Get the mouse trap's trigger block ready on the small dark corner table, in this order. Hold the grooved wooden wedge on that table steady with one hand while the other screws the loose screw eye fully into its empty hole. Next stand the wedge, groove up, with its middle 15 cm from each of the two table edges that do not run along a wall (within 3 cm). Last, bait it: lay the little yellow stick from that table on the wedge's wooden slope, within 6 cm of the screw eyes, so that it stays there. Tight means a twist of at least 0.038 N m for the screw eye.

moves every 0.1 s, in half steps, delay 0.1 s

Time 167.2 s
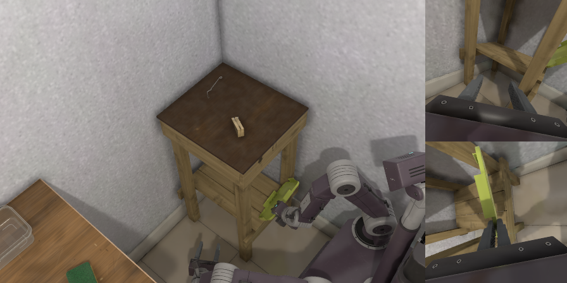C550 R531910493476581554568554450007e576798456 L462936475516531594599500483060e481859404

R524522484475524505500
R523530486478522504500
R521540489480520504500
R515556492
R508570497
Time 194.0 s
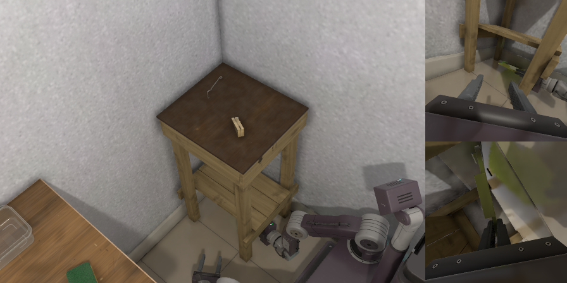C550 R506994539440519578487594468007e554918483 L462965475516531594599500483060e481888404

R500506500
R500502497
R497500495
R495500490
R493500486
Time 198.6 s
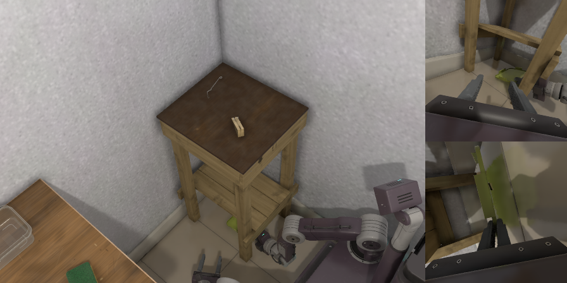C550 R503999525442539572527592471007e547910475 L462965475516531594599500483060e481888404

R513494482498502499500
R513494482497502497500
R513494482495504496500
R513492482495504496500
R513494482497504497500
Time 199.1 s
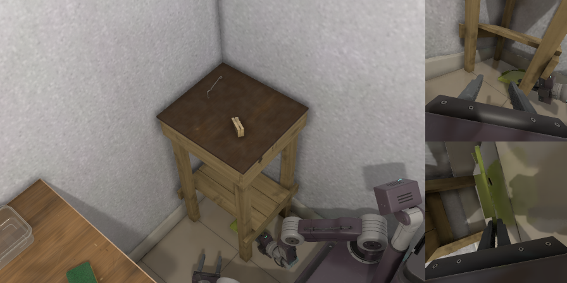C550 R506998519446543572529590468007e545905470 L462965475516531594599500483060e481888404

R512494484497502497500
R512494484495502496500
R510492485
R508494488497502497500
R507498492
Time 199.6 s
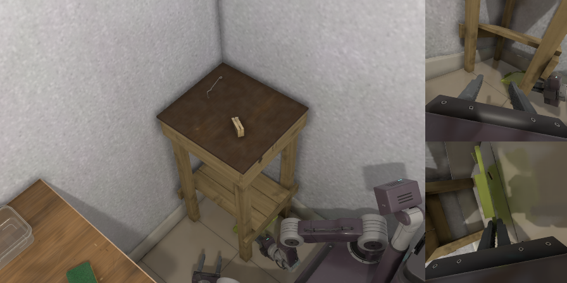C550 R509997515448547571531588464007e543902467 L462965475516531594599500483060e481888404

R503498497500502500500
hold
hold
hold
hold
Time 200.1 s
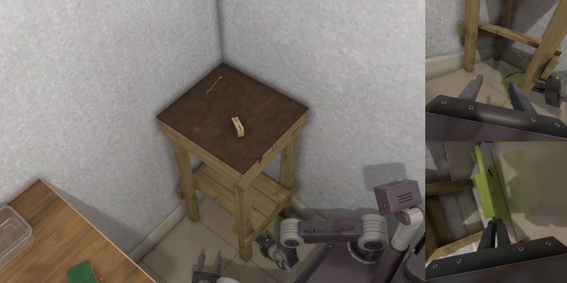C550 R509997515449547572530588464007e543901466 L462965475516531594599500483060e481888404

hold
R500494500499502504500
R502488501496504510500
R502480501496508520500
R503476503493512526500
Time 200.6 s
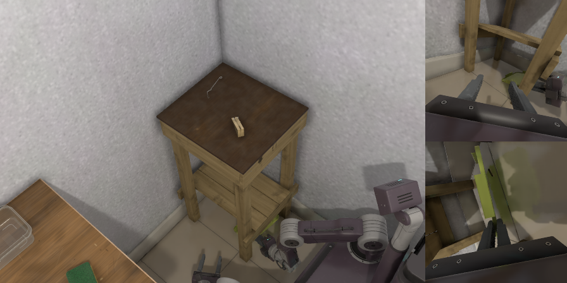C550 R510996515448546572525589462007e543901466 L462965475516531594599500483060e481888404

R505474504493512529500
R505472507491512529500
R509470508488510529500
R512466508486508528500
R513468509486508528500
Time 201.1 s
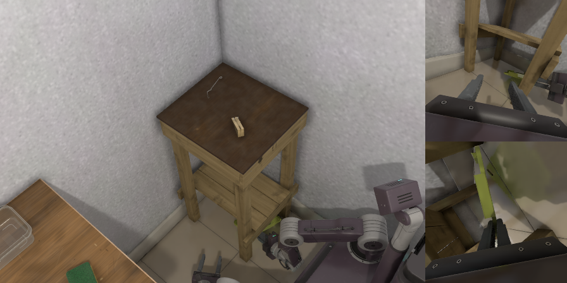C550 R511989516445538574498588453007e543900466 L462965475516531594599500483060e481888404

R512470508488508526500
R509478502490506518500
R504486495494504510500
R498492493
R495496490499500502500
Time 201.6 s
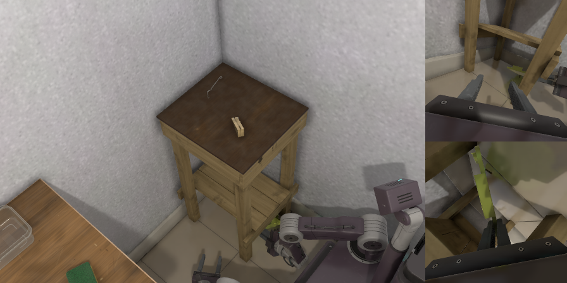C550 R513983517442536573481581445007e543896468 L462965475516531594599500483060e481888404

R492494488497502500500
R490492484496502502500
R489492482496502502500
R489492482496502502500
R489490482494502500500
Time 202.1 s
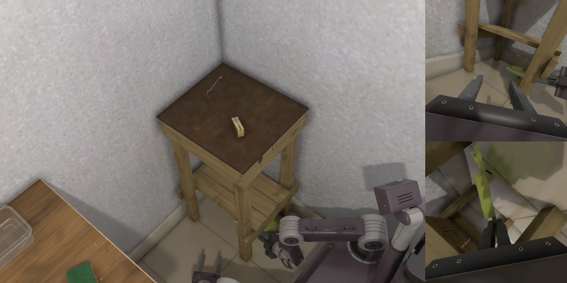C550 R510982512443538573479579443007e542893463 L462965475516531594599500483060e481888404

R490490484493500502500
R490490484495500503500
R492492485496500502500
R495494490497500500500
R497494495
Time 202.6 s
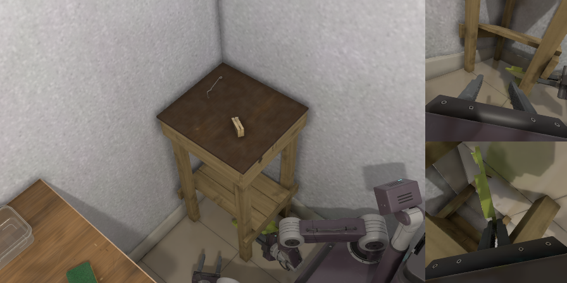C550 R508980509443541571478576439007e541889460 L462965475516531594599500483060e481888404

R498494499
R502496501504498498500
R503502503505496494500
R505510504508496488500
R506518505511494481500
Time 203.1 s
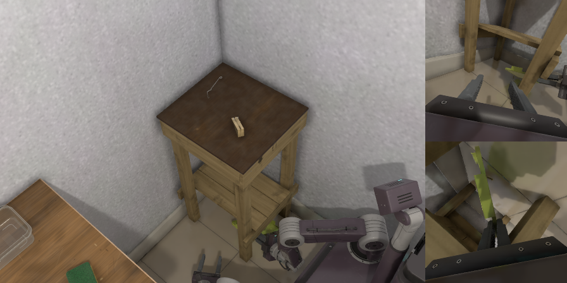C550 R508980509443541572483579441007e541889460 L462965475516531594599500483060e481888404

R507526504514490475500
R507528504514488472500
R509528502514488469500
R510528501512488468500
R508528499512488471500
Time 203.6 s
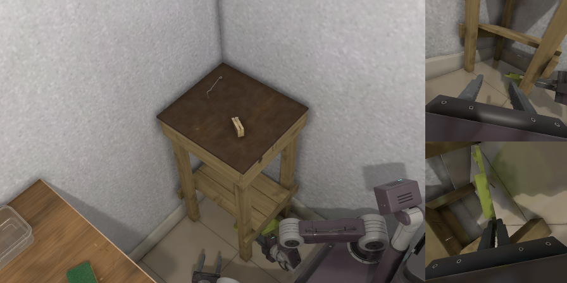C550 R510988510448547571510587451007e542893461 L462965475516531594599500483060e481888404

R508528499511488472500
R510526498510490474500
R507520498507492480500
R504512498505494486500
R503504500
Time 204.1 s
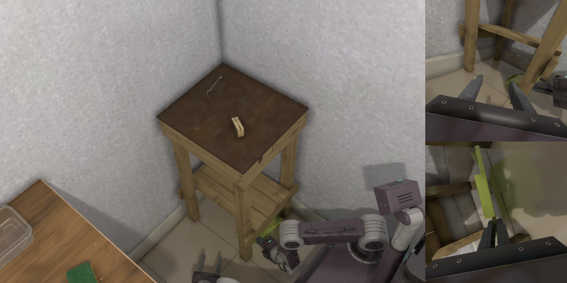C550 R512994509452552571532586459007e542895461 L462965475516531594599500483060e481888404

hold
hold
hold
R498496506
R494496513502500504500
R490498521503500505500
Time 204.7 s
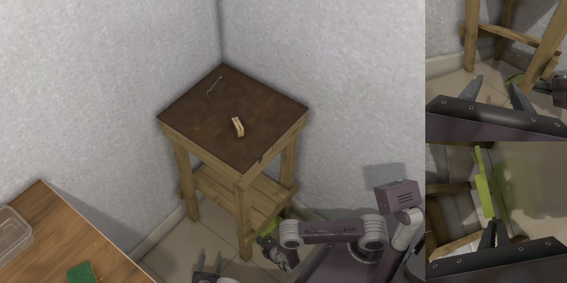C550 R512994511452551571532586460007e542895462 L462965475516531594599500483060e481888404

R489502525505500504500
R486502528506500505500
R486504528506500505500
R489508525505500504500
R491510519503500503500
